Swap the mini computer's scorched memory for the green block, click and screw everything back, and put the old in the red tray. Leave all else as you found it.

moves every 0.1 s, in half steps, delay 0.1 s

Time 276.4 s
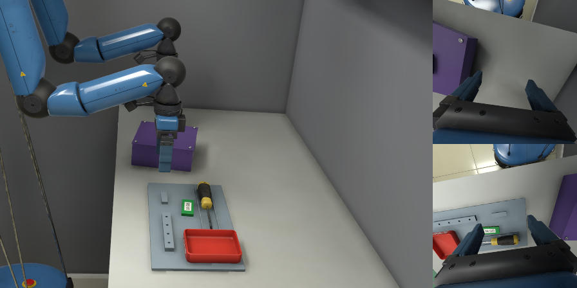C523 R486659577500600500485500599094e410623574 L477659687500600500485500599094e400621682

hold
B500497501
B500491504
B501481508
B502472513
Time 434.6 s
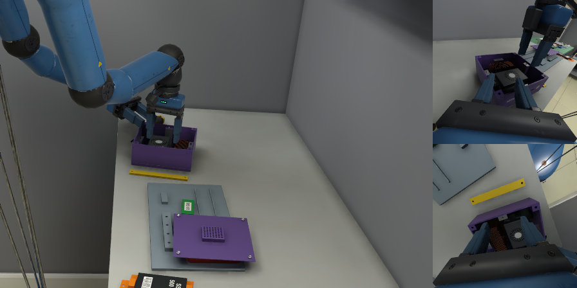C523 R482663626499600500402500517066e445606553 L470664654579526444442501419044e382606635

R486510573500480500500
R493512543501488498500
R499506518
R501502503502500501500
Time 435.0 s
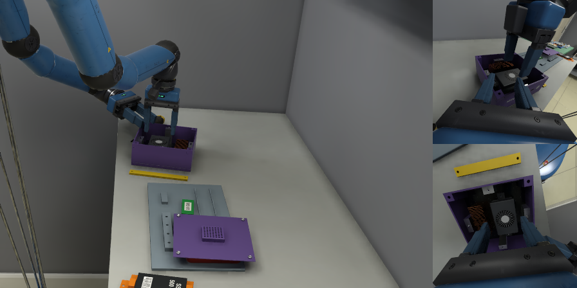C523 R479665640500600500400500504066e448599567 L470664654579526444442501419044e382606635

R502500501
hold
hold
hold
hold
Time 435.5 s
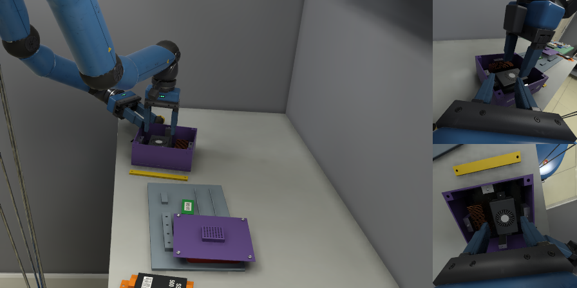C523 R479665640500600500400500505066e448599567 L470664654579526444442501419044e382606635

hold
R502520501
R502536501
R500540500
R500538500
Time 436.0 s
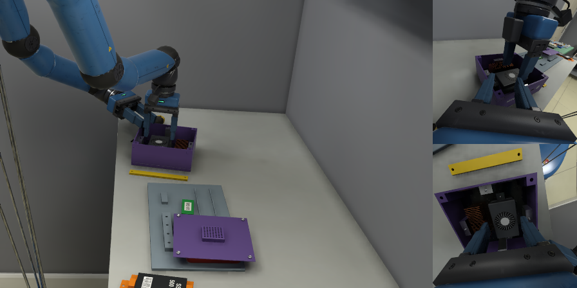C523 R479670640500600500400500505066e448599568 L470664654579526444442501419044e382606635

R501532503
R501522503
R502510501
hold
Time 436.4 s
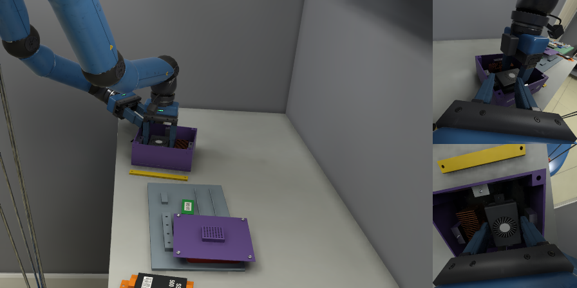C523 R479676640500600500400500505066e448598569 L470664654579526444442501419044e382606635

hold
R502502501500500500460
R502502501498500499460
R501500503498500499460
R499500502500500500460
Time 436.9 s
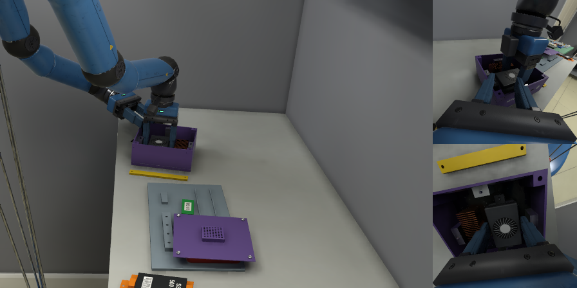C523 R479676640500600500400500505062e449598569 L470664654579526444442501419044e382606635

R502500501500500500490
R502500501500500500490
R502500501500500500490
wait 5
R501492503
R501486503
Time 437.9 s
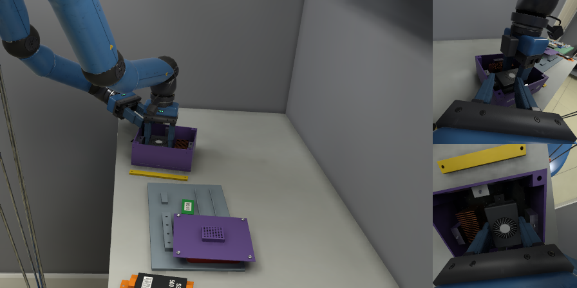C523 R479676640500600500400500505057e448598569 L470664654579526444442501419044e382606635

R501478503
R501470503
R500476500
R500488500
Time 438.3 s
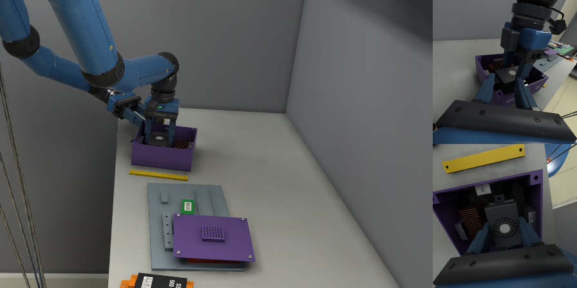C523 R479672640500600500400500505057e448598568 L470664654579526444442501419044e382606635

R502494501
R502498501
hold
hold
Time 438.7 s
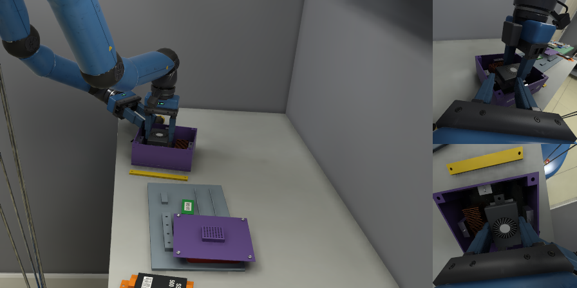C523 R479670640500600500400500505057e448599568 L470664654579526444442501419044e382606635

R504476500
R512454496
R538460483
R567476470
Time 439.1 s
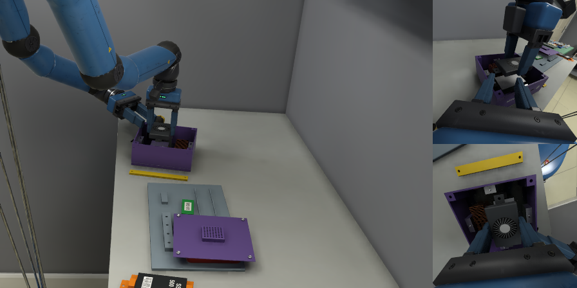C523 R481664639500600500400500505057e448599567 L470664654579526444442501419044e382606635

R588490462
R600498458
R604500455
R602502454
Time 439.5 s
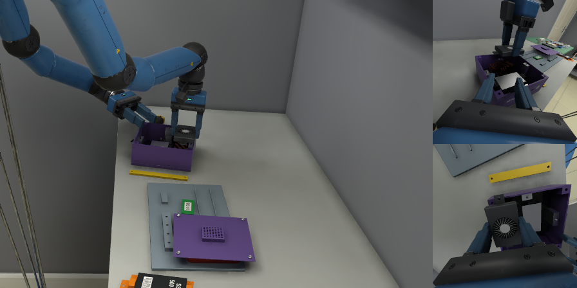C523 R501662630500600500400500505057e455598565 L470664654579526444442501419044e382606635

R589510460501500498500
R572526469
R544556482
R518580494500500500500
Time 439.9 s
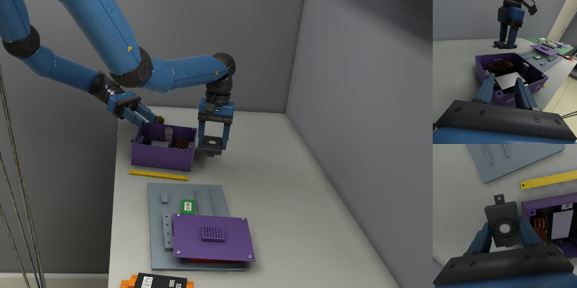C523 R519666622500600500400500505057e465595564 L470664654579526444442501419044e382606635

R502578501
R501562503
R501542503
R499526502
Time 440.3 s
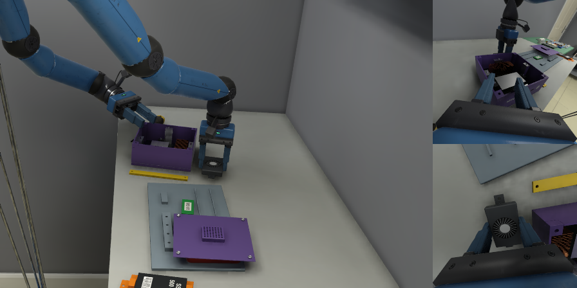C523 R520682621500600500400500505057e470589568 L470664654579526444442501419044e382606635

R499514502
hold
hold
R500504500500500500510
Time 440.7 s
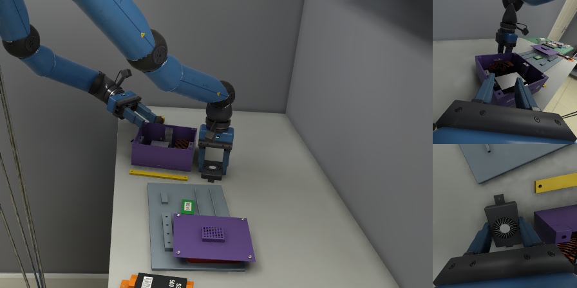C523 R520684622500600500400500505057e472586571 L470664654579526444442501419044e382606635

R500504500500500500509
hold
hold
R501496503
R501476503
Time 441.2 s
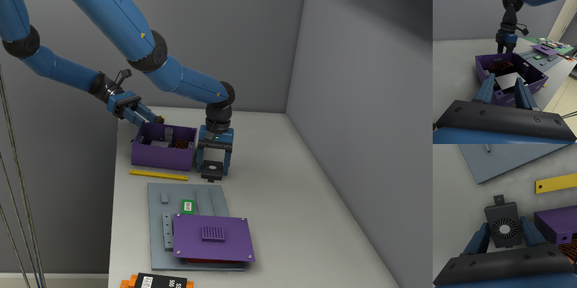C523 R519684622500600500400500505066e472587571 L470664654579526444442501419044e382606635

R502452501
R500428500
R496416502500500500493
R479430511
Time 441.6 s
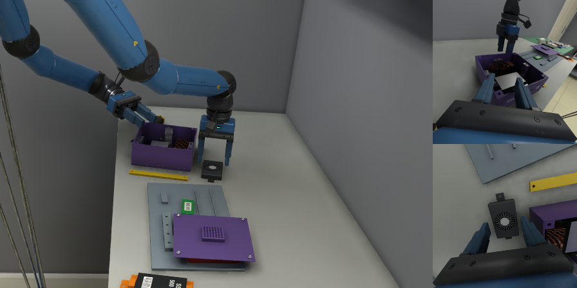C523 R519674622500600500400500505066e467593565 L470664654579526444442501419044e382606635

R459454522
R434478532
R415494540
R408500545
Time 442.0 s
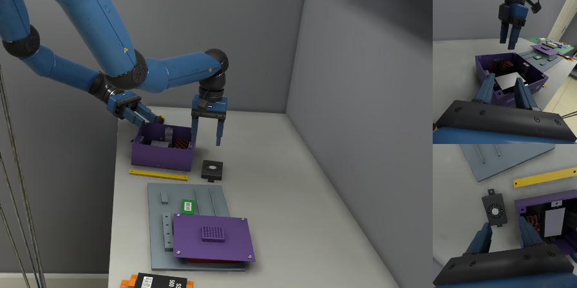C523 R510663626500600500400500505059e460597563 L470664654579526444442501419044e382606635

R407502546
R408502545
R412504541
R434508532
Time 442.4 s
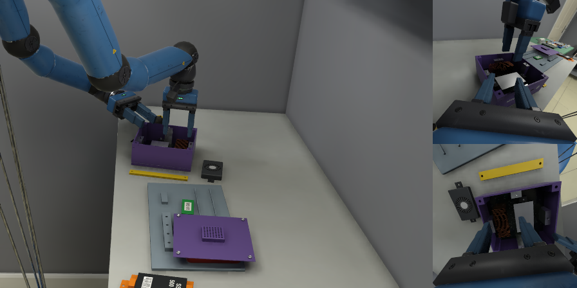C523 R490663635501600500400501505059e451599565 L470664654579526444442501419044e382606635

R459512522
R481510512
hold
hold
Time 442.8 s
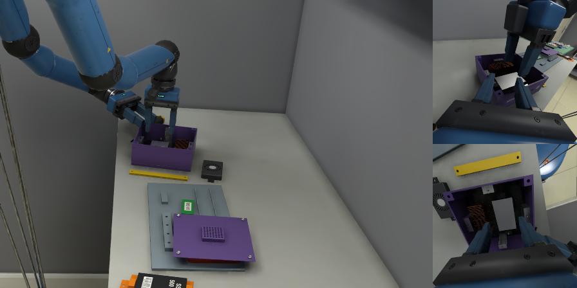C523 R479665640500600500400500505059e447599567 L470664654579526444442501419044e382606635

hold
R502502501500502500500
hold
hold
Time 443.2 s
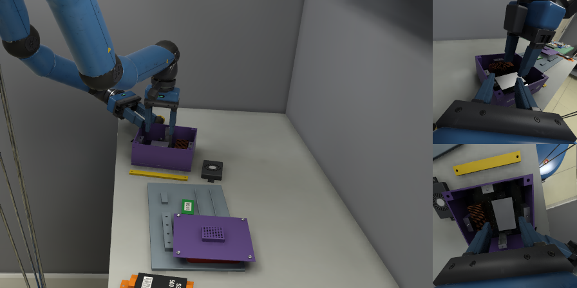C523 R479665640500600500400500505059e447599567 L470664654579526444442501419044e382606635

hold
R502522501
R502546501499500502500
R502554501
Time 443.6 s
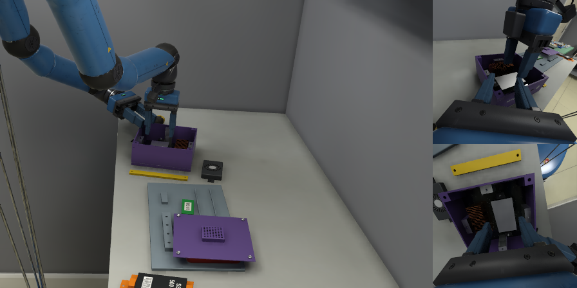C523 R479668640500600500400500505059e448599567 L470664654579526444442501419044e382606635

R502550501
R500540500
R500528500
R502514501
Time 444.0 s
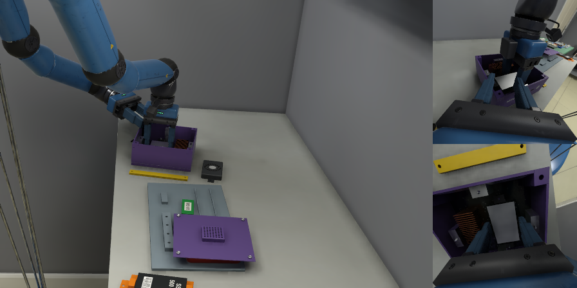C523 R479678640500600500400500505059e449597570 L470664654579526444442501419044e382606635

R502504501
hold
R500500500500500500460
R500500500500500500460
R502502501500500500460
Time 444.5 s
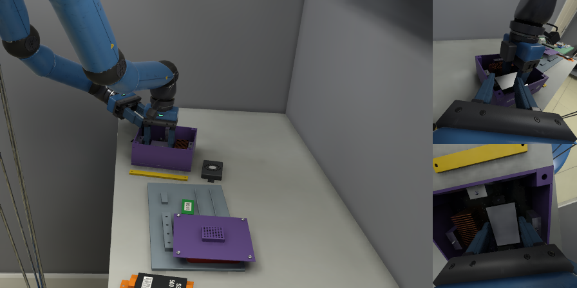C523 R479679640500600500400500505059e449597570 L470664654579526444442501419044e382606635

R501502503500500500460
R501502503500500500490
R501502503500500500490
R501502503500500500490
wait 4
R501494503
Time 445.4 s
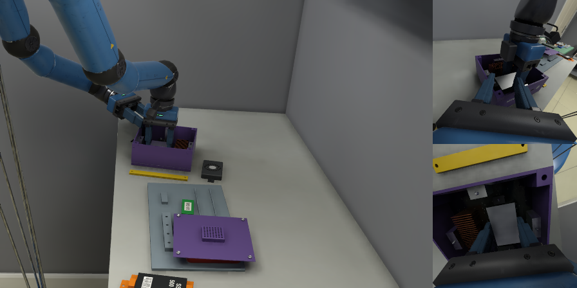C523 R479679640500600500400500505051e449597570 L470664654579526444442501419044e382606635

R501488503
R501480503
R501472503
R501466503
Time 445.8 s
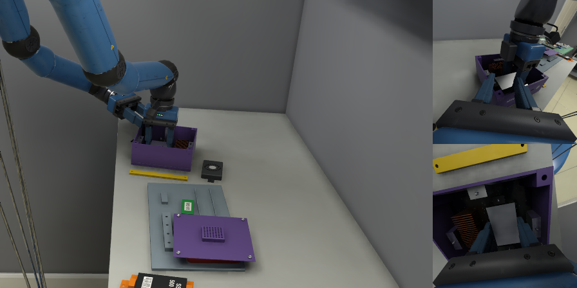C523 R479679640500600499400500506051e449598569 L470664654578526443441500419044e382606634

R500478500
R502492501
hold
hold
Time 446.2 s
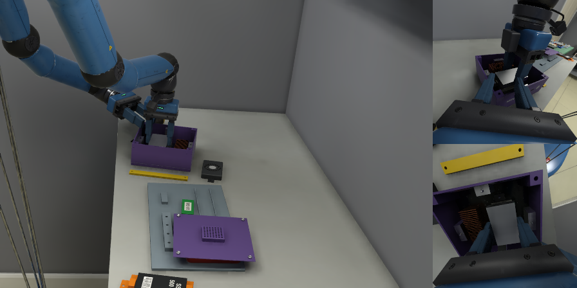C523 R479674640500600500400500505051e448598568 L470664654579526444442501419044e382606635

hold
R502474501
R502448497
R506446475
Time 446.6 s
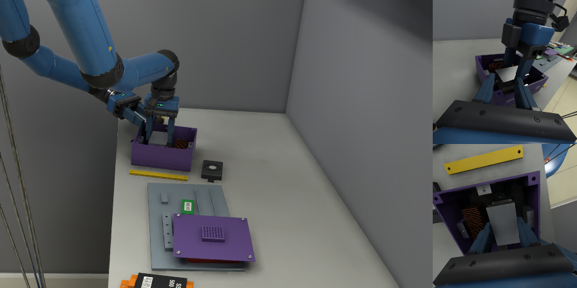C523 R479669640500600501400500505051e448599568 L470664654579526444442501419044e382606635

R512460449
R518480420
R522496397
R526502387
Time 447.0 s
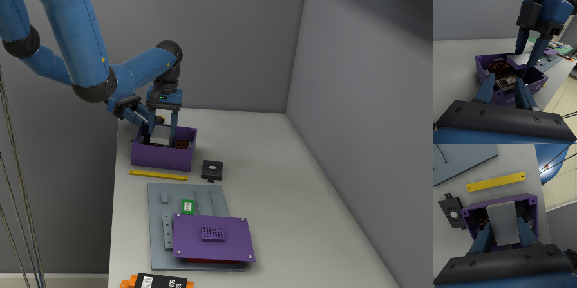C523 R482662626500600501400500505051e446604558 L470664654579526444442501419044e382606635

R526502387
R525502389
R525502389
R525502389
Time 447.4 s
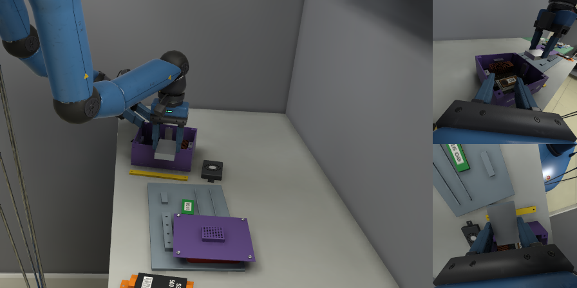C523 R487662601500600501400500505051e440610540 L470664654579526444442501419044e382606635

R524502386
R524502386
R525502389
R525502389
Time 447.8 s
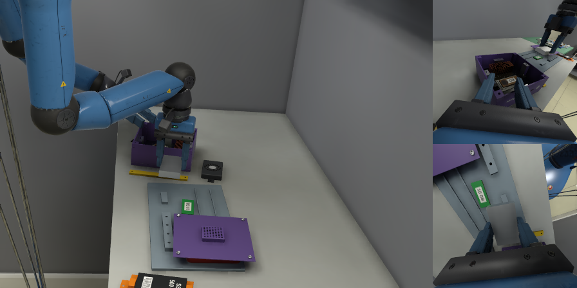C523 R492662576500600501400499505051e432612527 L470664654579526444442501419044e382606635

R525502389
R527502390
R528502388
R526502387
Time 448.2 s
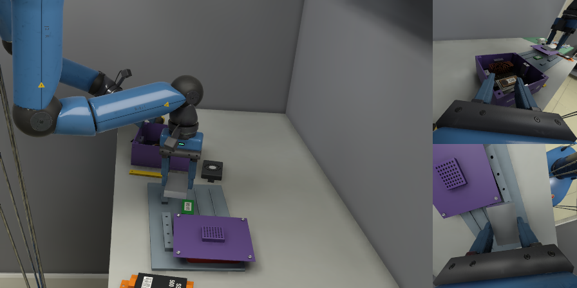C523 R498662552500600501400500505051e425612522 L470664654579526444442501419044e382606635

R526502387
R526502387
R526502387
R519500388
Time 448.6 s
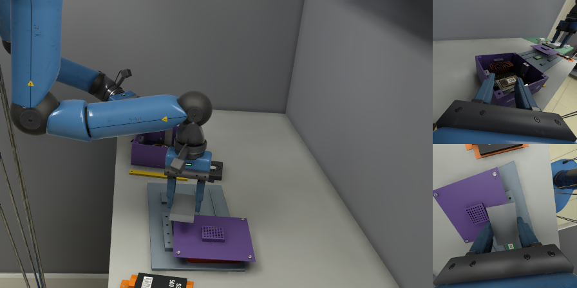C523 R503662527500600501400500505051e423612524 L470664654579526444442501419044e382606635

R505500386
R485502388
R469502393
R461502397
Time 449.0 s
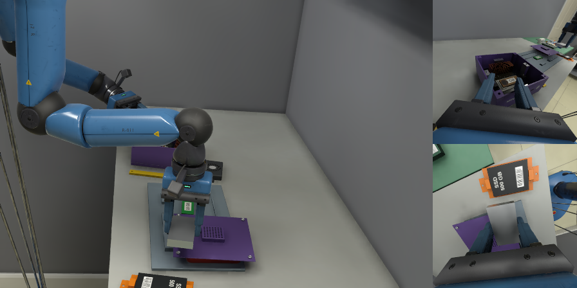C523 R501662502500600501400500505051e426612525 L470664654579526444442501419044e382606635

R463508406
R475534433
R486560461
R496566484
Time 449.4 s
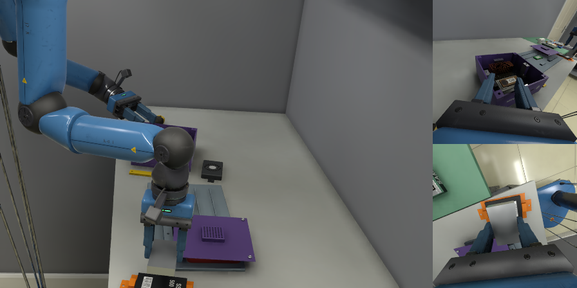C523 R494667485500600501400500505051e426612526 L470664654579526444442501419044e382606635

R500558496
R502542501
R501526503
R501512503
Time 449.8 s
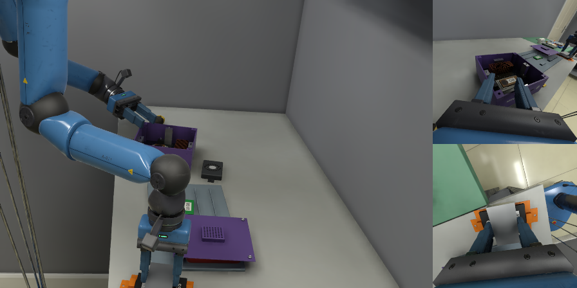C523 R494679484500600500400500505051e427612526 L470664654579526444442501419044e382606635

hold
hold
R501504503500498500510
R501504503500498500508
R501504503500500500500
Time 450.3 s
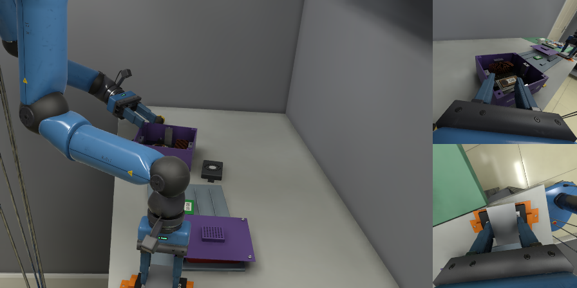C523 R494679484500600500400500505051e427612526 L470664654579526444442501419044e382606635

hold
hold
hold
R503484502
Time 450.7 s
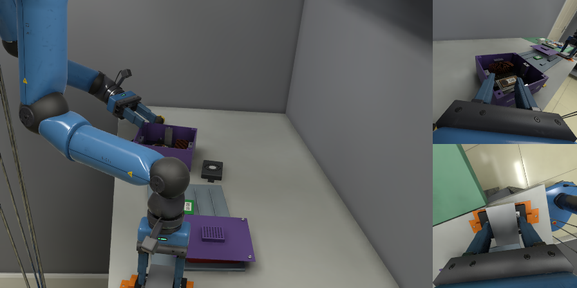C523 R494680484500600500400500505059e427612526 L470664654579526444442501419044e382606635

R504460505
R508440521
R519430546
R529440569
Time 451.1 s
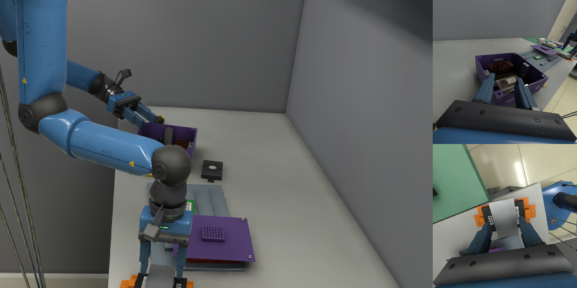C523 R495672486500600500400500505059e426612526 L470664654579526444442501419044e382606635

R535466589
R536486603
R530496609
R517500611
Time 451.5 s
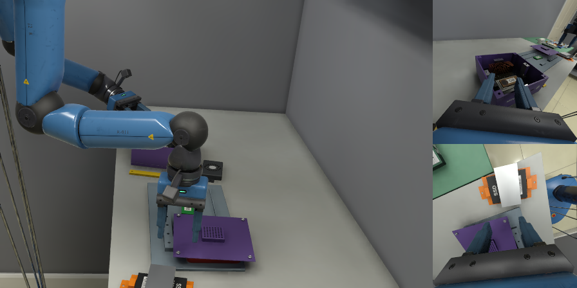C523 R501663504500600500400500505059e425612526 L470664654579526444442501419044e382606635

R503502611
R491502611502502501481
R484502612
R480502611
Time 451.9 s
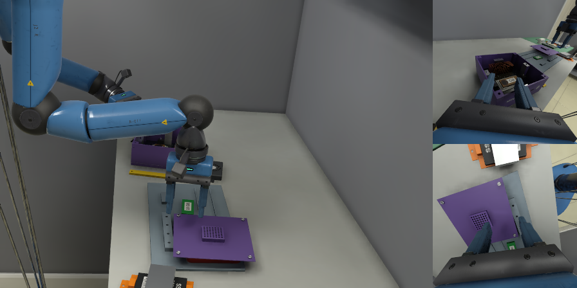C523 R502663528500600499400500505059e423612524 L470664654579526444442501419044e382606635

R480502611
R480502611
R479502613
R477502612
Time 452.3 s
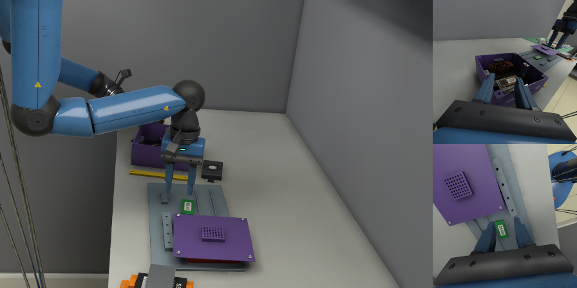C523 R498663552500600499400500506040e424612523 L470664654579526444442501419044e382606635

R478502610
R480502611
R480500611
R479500613
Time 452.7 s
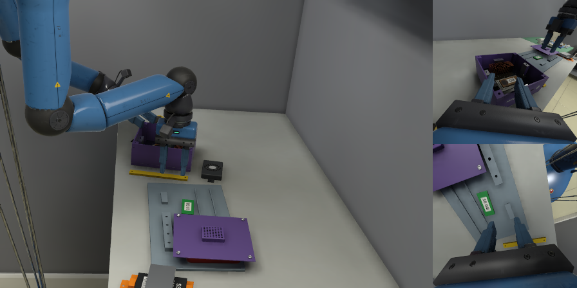C523 R492663576500600500400500506040e431612526 L470664654579526444442501419044e382606635

R479502613
R480502611
R480502611
R480500611
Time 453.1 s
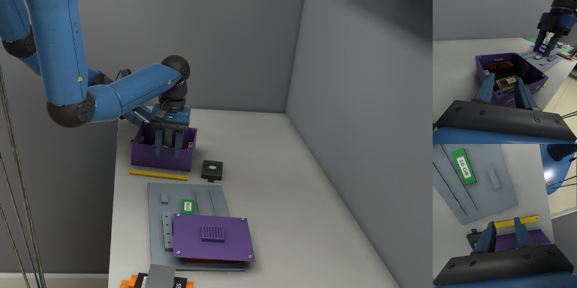C523 R487663600500600500400500506040e439610537 L470664654579526444442501419044e382606635

R479500613
R480502611500502500500
R481502610
R483506595
